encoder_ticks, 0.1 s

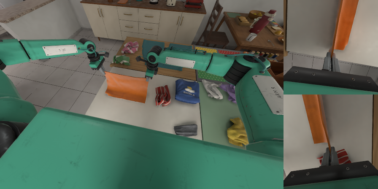R joints 84 12 -97 87 86 -74 -14, 576 68 980, 1 14 -99, 100 -1 1, 3. L joints 99 64 -117 97 -81 66 119, 575 406 978, 0 -14 -99, -100 1 0, 3. Torso joints 728. Base. Head 12 58. Camera 124 17 1504, 51 11 -85, 21 -98 0
3006,2183,942,3041,3026,1212,1890,3,3177,2771,712,3148,1131,2804,3399,3,728,0,0,2048,2184,2708

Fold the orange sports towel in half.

2998,2174,942,3003,3026,1216,1862,0,3188,2738,677,3109,1156,2779,3381,0,719,0,0,2048,2183,2708
